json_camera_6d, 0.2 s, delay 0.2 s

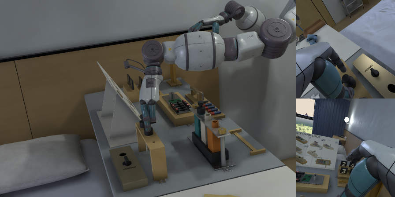R 286 -295 1983, -30 95 -4, -95 -30 -7, 119, tips 21 -14 152, 30 130 154, 6 130 154. L 0 86 1360, 2 93 36, 0 -36 93, 29, tips 22 -24 153, 22 -92 155, 9 -54 93. Camera 737, -10 -93 -36
{"right": {"position": [0.286, -0.295, 1.983], "rotation": [0.078, -0.018, -0.997, -0.952, -0.299, -0.069], "gripper": 0.119, "thumb": [0.021, -0.014, 0.152], "index": [0.030, 0.130, 0.154], "middle": [0.006, 0.130, 0.154]}, "left": {"position": [0.000, 0.086, 1.360], "rotation": [-1.000, 0.016, 0.009, 0.003, -0.363, 0.932], "gripper": 0.029, "thumb": [0.022, -0.024, 0.153], "index": [0.022, -0.092, 0.155], "middle": [0.009, -0.054, 0.093]}}

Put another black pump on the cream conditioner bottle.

{"right": {"position": [0.286, -0.295, 1.983], "rotation": [0.078, -0.018, -0.997, -0.952, -0.300, -0.069], "gripper": 0.119, "thumb": [0.021, -0.014, 0.152], "index": [0.030, 0.130, 0.154], "middle": [0.006, 0.130, 0.155]}, "left": {"position": [0.001, 0.103, 1.367], "rotation": [-1.000, 0.012, 0.009, 0.004, -0.360, 0.933], "gripper": 0.029, "thumb": [0.021, -0.024, 0.153], "index": [0.022, -0.093, 0.155], "middle": [0.008, -0.054, 0.092]}}
